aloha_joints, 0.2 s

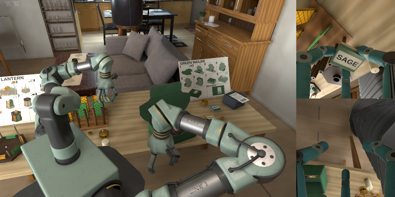R joints 119 33 -89 135 -93 103 118, 298 -113 997, 0 0 -100, -66 75 0, 73, tips 0 -45 146, 38 22 146, -39 22 147. L joints 118 68 -99 108 -127 136 -58, 399 406 988, -6 5 -100, 68 -72 -8, 48, tips 0 34 146, 27 -14 145, -28 -16 146. Torso joints 262. Base. Camera -61 -410 1605, 58 59 -56, 72 -70 1
[2.055, 1.194, -1.734, 1.884, -2.209, 2.382, -1.007, 0.34, 0.000, 0.034, 0.146, 0.027, -0.014, 0.145, -0.028, -0.016, 0.146, 2.078, 0.582, -1.545, 2.360, -1.618, 1.796, 2.052, 0.51, 0.000, -0.045, 0.146, 0.038, 0.022, 0.146, -0.039, 0.022, 0.147, 0.262, 0.000, 0.000, 0.000]

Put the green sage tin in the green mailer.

[1.952, 1.074, -1.614, 1.974, -2.119, 2.322, -0.750, 0.24, 0.000, 0.025, 0.143, 0.026, -0.011, 0.145, -0.022, -0.007, 0.143, 2.078, 0.582, -1.545, 2.360, -1.618, 1.796, 2.052, 0.52, 0.000, -0.044, 0.146, 0.038, 0.022, 0.146, -0.039, 0.022, 0.147, 0.262, 0.000, 0.000, 0.000]
